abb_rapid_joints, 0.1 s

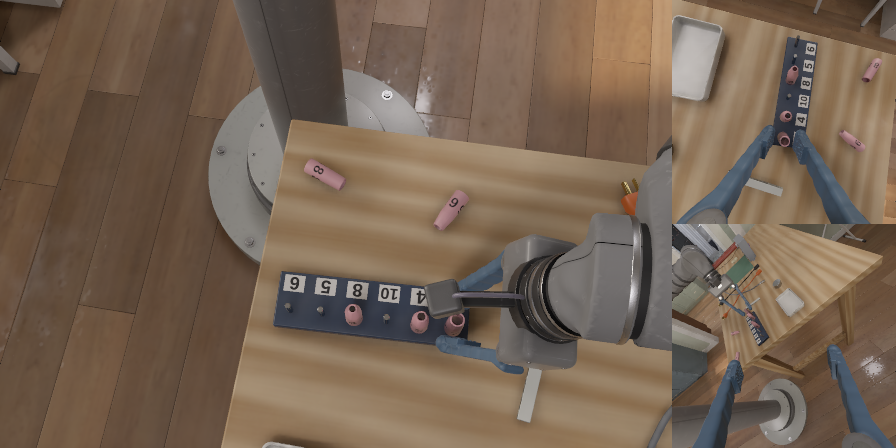R joints 50 64 -39 101 -93 87 -46, 537 -262 224, 18 73 -66, 78 -52 -36, 124. L joints 62 45 -67 94 -122 100 -87, 531 184 55, -8 -35 -93, -98 17 2, 29. Camera 649 101 734, -32 -4 -95, 5 100 -6
T_ROB_R: MoveAbsJ [50.2,64.3,-39.1,100.6,-92.6,86.8,-46.2], vmax, fine, tool0;
T_ROB_R: g_MoveTo 124.0;
T_ROB_L: MoveAbsJ [62.0,45.2,-66.7,93.8,-121.5,99.8,-87.1], vmax, fine, tool0;
T_ROB_L: g_MoveTo 28.6;

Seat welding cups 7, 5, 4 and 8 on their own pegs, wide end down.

T_ROB_L: MoveAbsJ [63.8,45.6,-66.1,94.6,-120.0,101.7,-87.0], vmax, fine, tool0;
